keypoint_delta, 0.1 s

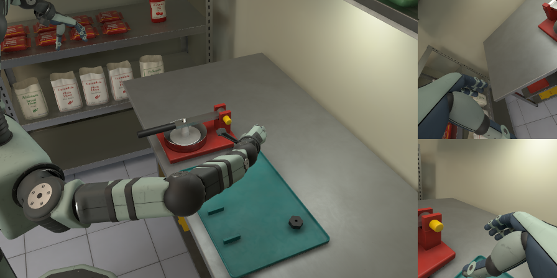R 111 790 968, -26 69 67, 77 -28 58, 64, tips 12 1 105, 18 78 105, 4 78 105, -11 78 102. L -464 595 1232, 0 100 0, -73 0 -68, 81, tips 13 10 103, 18 -89 104, 3 -89 105, -11 -90 102. Base. Camera 915, 0 64 77, 100 1 0

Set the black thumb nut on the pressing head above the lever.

R522490469506520467491521484t500500500i500500500m500500500r500500500 L500500500500500500500500500 B500500500
